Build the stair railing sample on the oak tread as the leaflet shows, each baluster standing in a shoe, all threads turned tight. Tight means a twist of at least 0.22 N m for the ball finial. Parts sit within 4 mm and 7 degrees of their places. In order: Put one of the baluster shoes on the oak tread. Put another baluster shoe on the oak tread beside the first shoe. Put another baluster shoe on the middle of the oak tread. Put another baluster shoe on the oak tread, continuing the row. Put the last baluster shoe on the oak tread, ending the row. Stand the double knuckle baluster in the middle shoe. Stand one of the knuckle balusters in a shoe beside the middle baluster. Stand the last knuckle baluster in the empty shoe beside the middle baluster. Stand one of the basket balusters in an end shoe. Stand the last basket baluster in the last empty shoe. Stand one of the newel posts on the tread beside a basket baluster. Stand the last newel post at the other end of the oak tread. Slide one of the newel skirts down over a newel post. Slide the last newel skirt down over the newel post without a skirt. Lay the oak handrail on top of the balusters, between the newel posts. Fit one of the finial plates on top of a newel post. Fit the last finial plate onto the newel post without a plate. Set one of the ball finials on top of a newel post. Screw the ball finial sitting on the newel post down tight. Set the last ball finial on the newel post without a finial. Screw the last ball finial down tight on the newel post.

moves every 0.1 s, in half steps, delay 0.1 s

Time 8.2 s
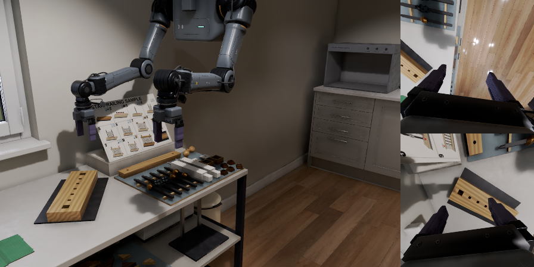C518 R374619611500600500573500431094e428550682 L472597526500600500573500432094e522553601

hold
B500500502
B500500507
B500500514
B499499521
B499499528
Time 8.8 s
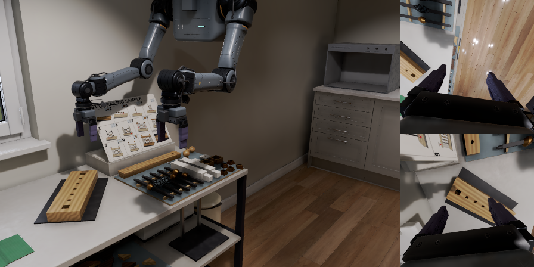C518 R377619606500600500575500434094e428550679 L479597525500600500576500435094e526553602

B499499535
B499499542
B499499548
B499498553
B499498558
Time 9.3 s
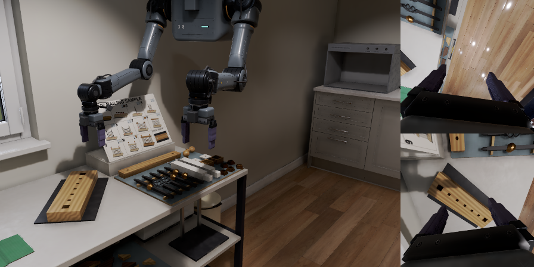C518 R390619589500600500584500446094e429550670 L502597523500600500584500446094e536553605

B499498564
B499498568
B498498572
B498498575
B498498578
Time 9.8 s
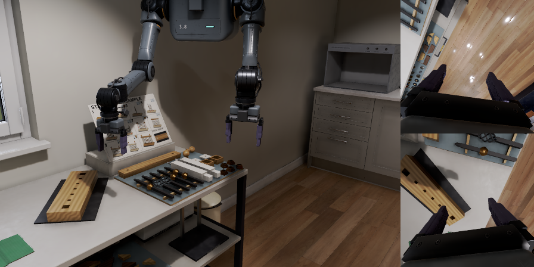C518 R421619561500600500596500472094e436550649 L547597530500600500596500472094e557553620

B498498580
B498498581
B499498582
B499497583
B498497583
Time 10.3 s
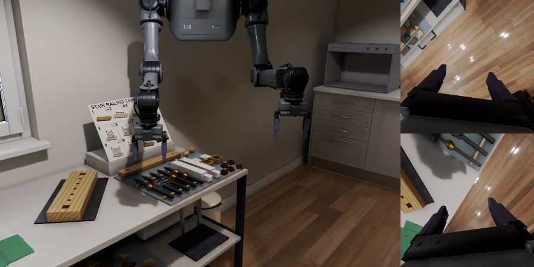C518 R458619543500600500600500500094e446550634 L588597549500600500600500500094e571553636

B498498582
B498498580
B498498578
B499498575
B499498572
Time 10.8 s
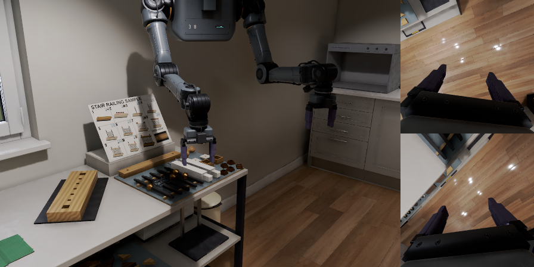C518 R507619537500600500594500533094e468550617 L627597585500600500594500533094e583553664

B498498568
B498498564
B499498560
B499499554
B499499548
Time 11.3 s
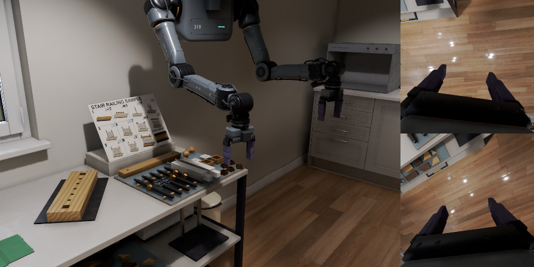C518 R538619542500600500585500553094e481550612 L645597615500600500585500553094e585553681

B499499542
B499499537
B499499530
B500499523
B500500515
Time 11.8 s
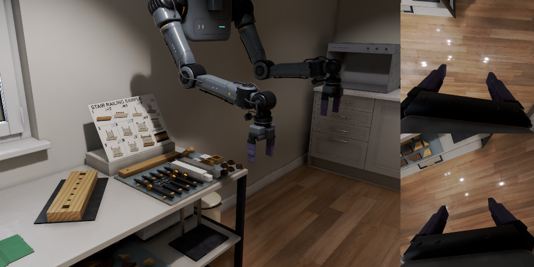C518 R559619549500600500576500565094e494550610 L654597638500600500576500565094e584553695

B500500508
hold
hold
hold
hold
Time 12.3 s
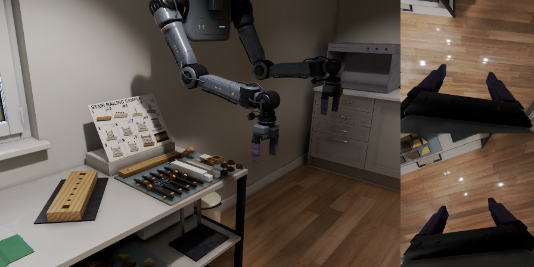C518 R561619549500600500575500566094e495550610 L654597640500600500575500566094e584553696

R489502522500500500460
R479502545500498500460
R466508573500498500460
R461510587500498500460
R460514598502498499471
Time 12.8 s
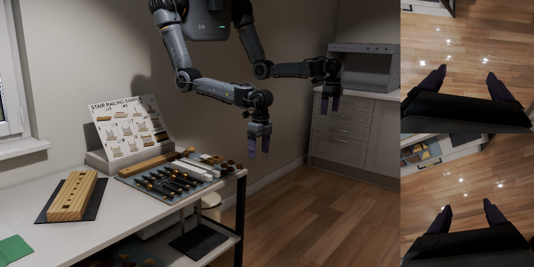C518 R556619561500600500574500567066e488555617 L654597640500600500575500566094e584553696

R463516601502496499500
R465520600501496502500
R464522599501496502500
R464526599500496500500
R466530598500496500500
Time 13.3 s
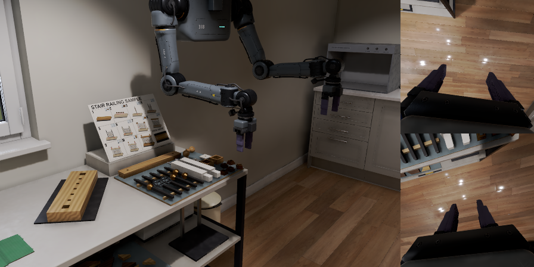C518 R546624589500600500572500569044e470562634 L654597640500600500575500566094e584553696

R466534598502494499500
R467536594
R467540594500496500500
R467542594500496500500
R467544594500496500500
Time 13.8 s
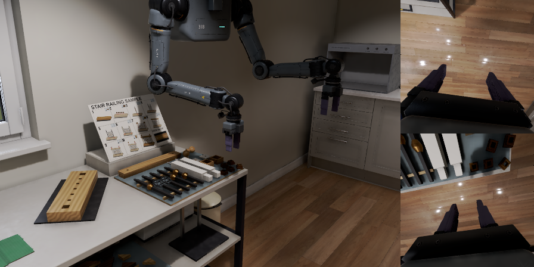C518 R537634615500600500569500573044e454562643 L654597640500600500575500566094e584553696

R469544587500496500500
R476534566500496500500
R485524545
R492514525502498499500
R495506514
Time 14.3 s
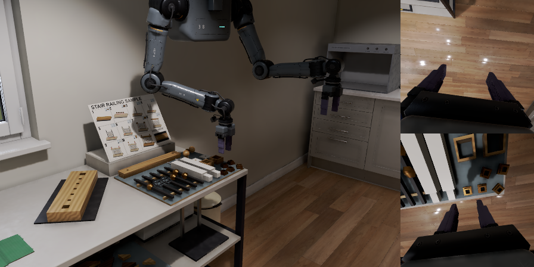C518 R530644634500600500566500575044e445561645 L654597640500600500575500566094e584553696

hold
hold
hold
R502504499 L500504500
R500518500e499518498 L500518500e500518500
R500534500e499536498 L500534500e500536500
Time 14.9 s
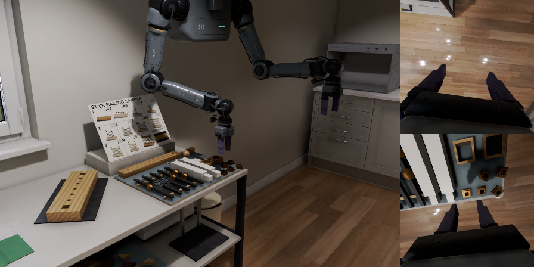C518 R530645635500600500566500575044e445562646 L654597640500600500575500566094e584554697

R498544501e500544500 L498546501e500544500
R500544500e502542501 L500544500e500542500
R500540500e500540500 L500538500e500540500
R500526500e498532499 L500526500e500532500
hold
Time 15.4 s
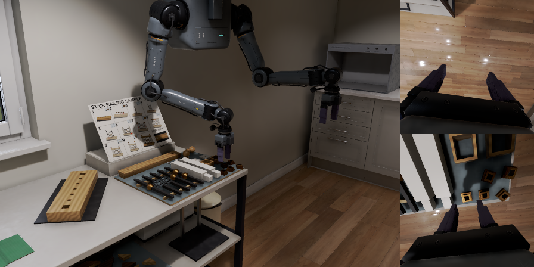C518 R530656635500600500566500575044e445573646 L654609640500600500575500566094e584565697

hold
hold
hold
hold
R502518499
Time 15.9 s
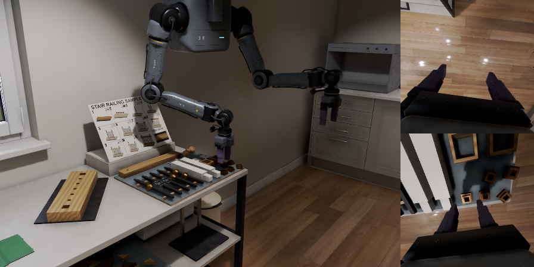C518 R530656635500600500566500575044e445573646 L654609640500600500575500566094e584565696

R501536498500502500500
R501552498
R499560496498502501500
R499552498
R501538498
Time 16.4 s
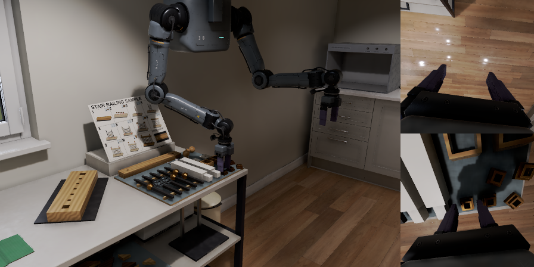C518 R530670634499600500567501574044e451574647 L654609640500600500575500566094e584565697

R500520500
hold
hold
R500500500500500500476
hold
R500502500
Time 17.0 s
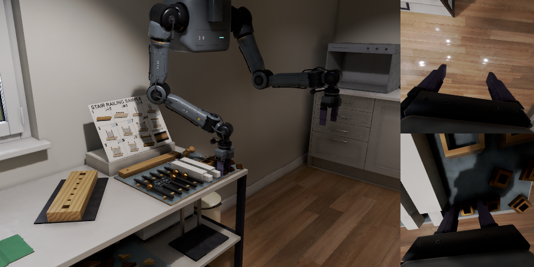C518 R530672634500600500567500574044e452574647 L654609640500600500575500566094e584565697

hold
hold
hold
hold
hold
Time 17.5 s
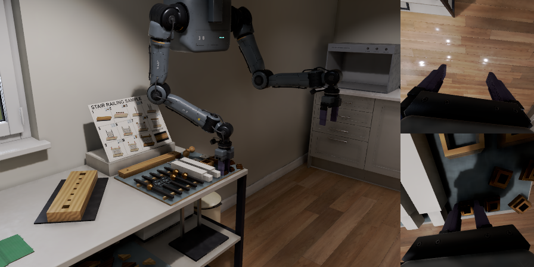C518 R530672634500600500567500574031e452574647 L654609640500600500575500566094e584565696

R499476498
R498450499
R488428495501502502500
R474418486499504504500
R444438469497506511500
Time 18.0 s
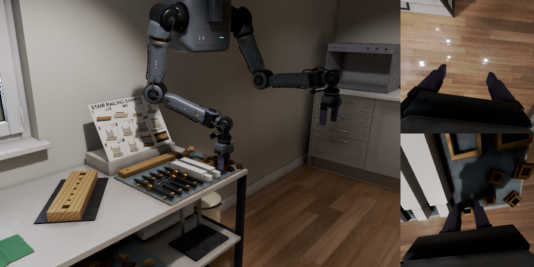C518 R529663634499600500568501573031e447573646 L654609640500600500575500566094e584565696

R416468456496508518500
R402484450497510519500
R400486450497512519500
R402486450496512518500
R404488449496512518500
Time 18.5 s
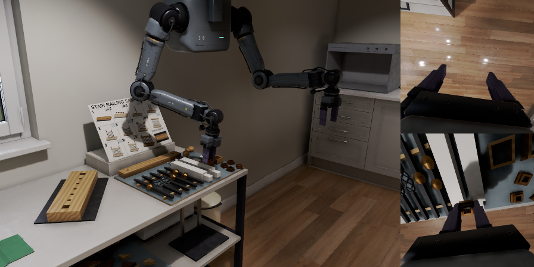C518 R507652623485599498573512567031e432570642 L654609640500600500575500566094e584565696

R404490449498512515500
R404490449497510513500
R402492452497510511500
R404492451496512509500
R404494451496512509500
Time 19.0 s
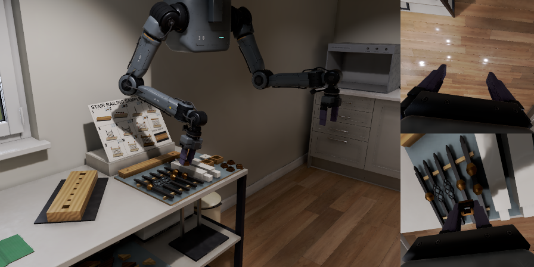C518 R478649608472596498578524558031e418563648 L654609640500600500575500566094e584565696

R407494452498512507500
R408494450497512505500
R408496450497512505500
R406498451497510503500
R406498451496512501500
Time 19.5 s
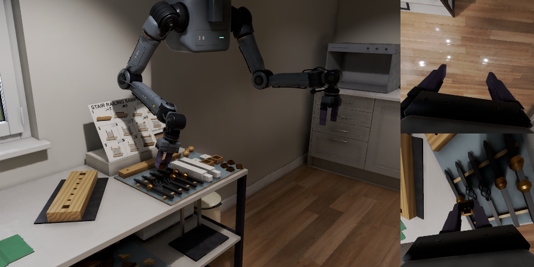C518 R452648594467594500583529548031e419560660 L654609640500600500575500566094e584565696

R407500452498512499500
R408500450497512497500
R410502449497512497500
R410502449497512495500
R409504448496512493500
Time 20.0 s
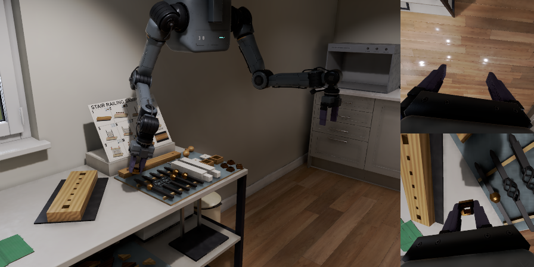C518 R426648581469595501588528538031e433566664 L654609640500600500575500566094e584565697

R410506449498512492500
R410504449497514490500
R409504448497514488500
R412508449496512486500
R412508449496512486500
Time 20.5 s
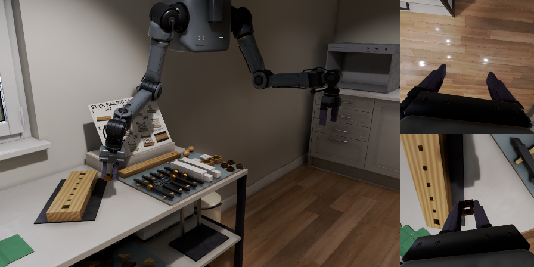C518 R403649569478598502594520527031e442572650 L654609640500600500575500566094e584565697

R412508449498512484500
R412508449497514482500
R414510448495514483500
R419512453495512483500
R449520470497508488500
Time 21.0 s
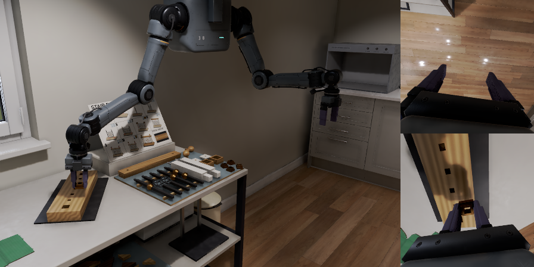C518 R376653554496600501599504513031e429565616 L654609640500600500575500566094e584565696

R480528487
R498528501
R501514502500500500500
hold
hold
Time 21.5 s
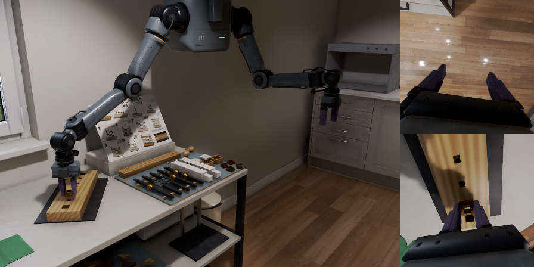C518 R371658551500600500599500511031e424560611 L654609640500600500575500566094e584565697

R501502502
hold
hold
R498514499
R497526497
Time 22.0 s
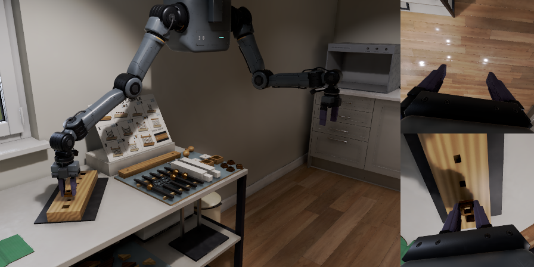C518 R371658551500600500599500511031e424560610 L654609640500600500575500566094e584565696

R497522497501500502500
R499514498501500502510
R502510501500500500509
R500504500
hold
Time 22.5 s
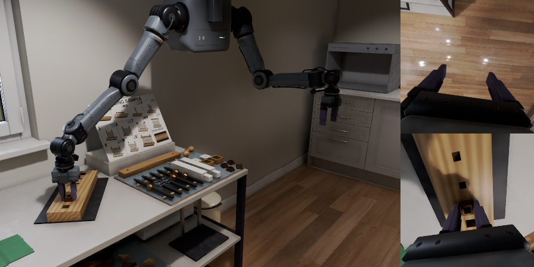C518 R371663551500600500599500511032e421556605 L654609640500600500575500566094e584565696

hold
hold
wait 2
R499476498
R505454503502498499500
R529458523503490503500
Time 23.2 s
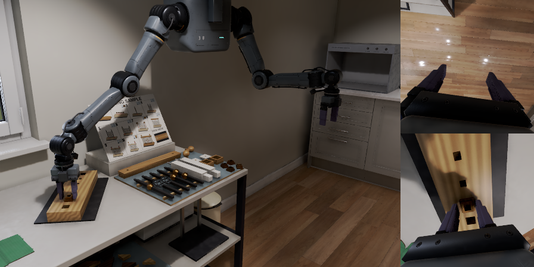C518 R371659550500600500599500511040e422558607 L654609640500600500575500566094e584565696

R555470543504482507504
R578482558506476509500
R583488563509472510500
R585490562507470511500
R587492562506470509500
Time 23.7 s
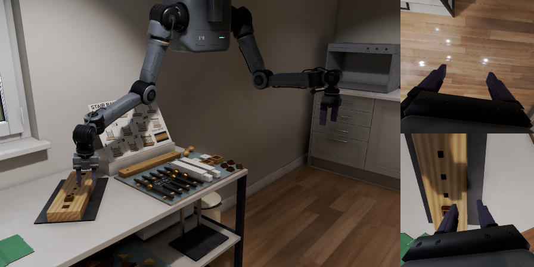C518 R388652563491599505595507531044e437571630 L654609640500600500575500566094e584565697

R589494563508470508500
R587494564506470509500
R587494564506470507500
R587496564506470507500
R586496560506470507500
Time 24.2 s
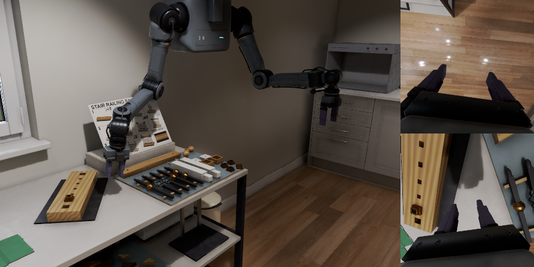C518 R412650580481598506582512557044e443571657 L654609640500600500575500566094e584565696

R586496560505470505500
R589498561505470503500
R589498561505470503500
R586498560507470502500
R588500559506470500500
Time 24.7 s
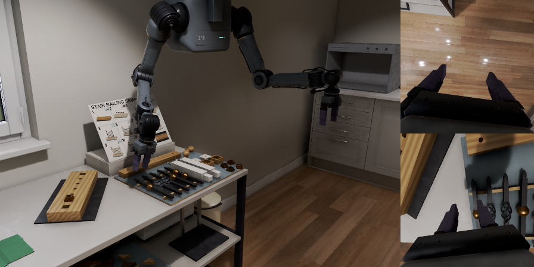C518 R436649596475597505562513578044e430561673 L654609640500600500575500566094e584565696

R591502561504470499500
R589502563504470499500
R589502561506470498500
R591502561506470498500
R593502560505470497500
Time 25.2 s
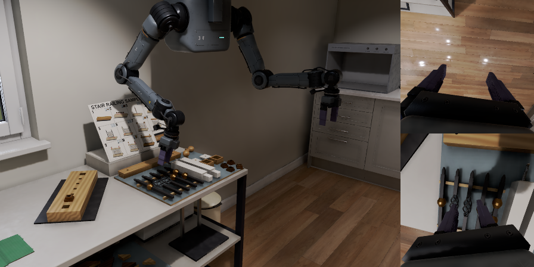C518 R464649615474596501535508593044e411555658 L654609640500600500575500566094e584565697

R590504559505470497500
R590506559505468495500
R590506559505468495500
R588506559505470495500
R591506561504470493500
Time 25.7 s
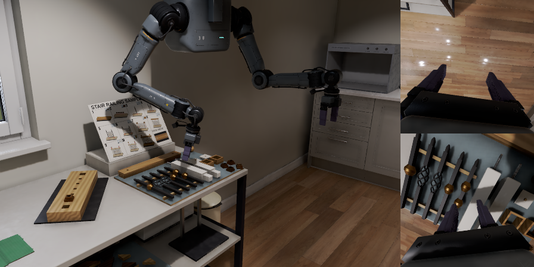C518 R488650631478597498506504600044e417562639 L654609640500600500575500566094e584565697

R593508560504468493500
R592508558504468493500
R593508560506470490500
R593510560507470488500
R591510561507470488500
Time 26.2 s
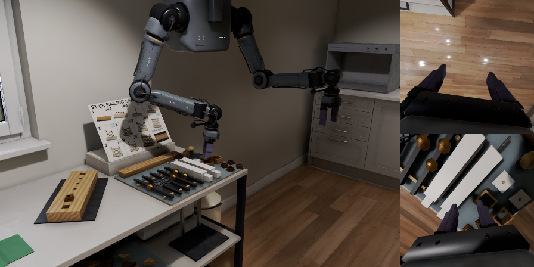C518 R514653648487599496477501597044e436571633 L654609640500600500575500566094e584565697

R591510561505470488500
R591510561505470488500
R590510559505470488500
R573508549506474490500
R553506536504482493500
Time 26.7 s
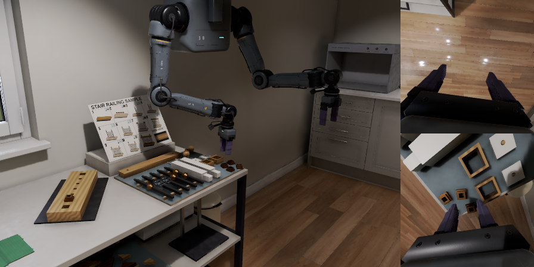C518 R538656663498600499451500587044e457575635 L654609640500600500575500566094e584565697

R530504521503490495500
R516502512501494498500
R507500504
hold
hold
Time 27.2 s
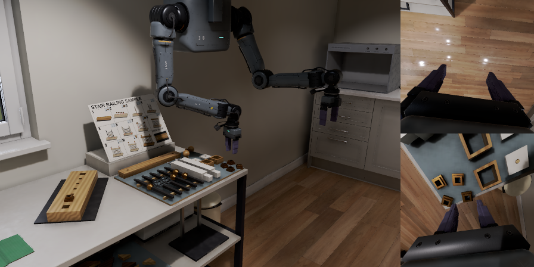C518 R543656667500600500446500584044e462575636 L654609640500600500575500566094e584565697

hold
hold
R498518501
R498538501
R500554500
R500560500
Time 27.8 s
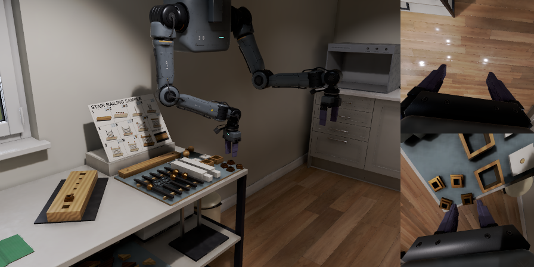C518 R542662667500600500447500584044e463575636 L654609640500600500575500566094e584565696

R500552500
R500538500
R501520502
hold
hold
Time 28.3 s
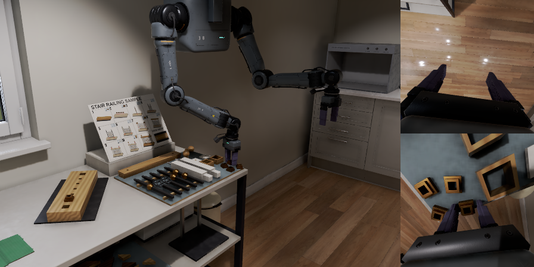C518 R542672667500600500447500584044e468575637 L654609640500600500575500566094e584565697

R498500499502500499476
hold
R500502500500500500500
hold
hold
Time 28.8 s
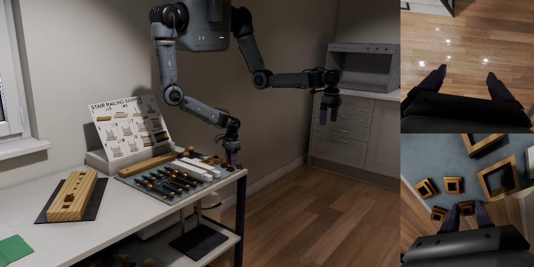C518 R542673667500600500447500584032e468575637 L654609640500600500575500566094e584565696

hold
hold
hold
R500474500
R498444499
R485424491500502500500
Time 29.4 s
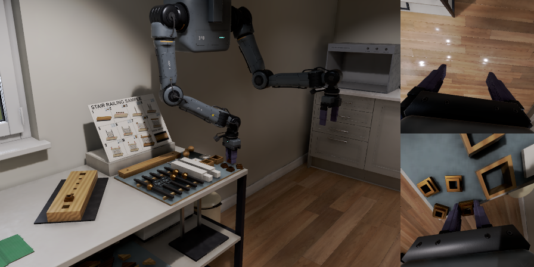C518 R542667667500600500446500584032e465575636 L654609640500600500575500566094e584565696

R468420480501504502500
R439442465501508504500
R416470450501512504500
R404486443501512504500
R402488441501512504500
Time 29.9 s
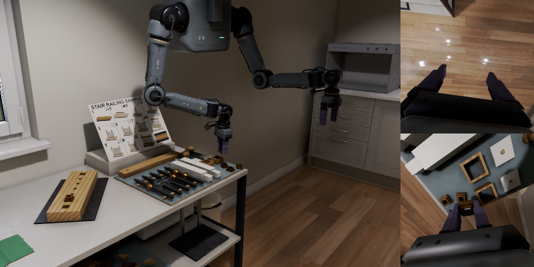C518 R527653658499600502452498588032e448574633 L654609640500600500575500566094e584565696

R404488443501512504500
R404490443503512503500
R406492442502512501500
R406492444501510502500
R406492442501510502500
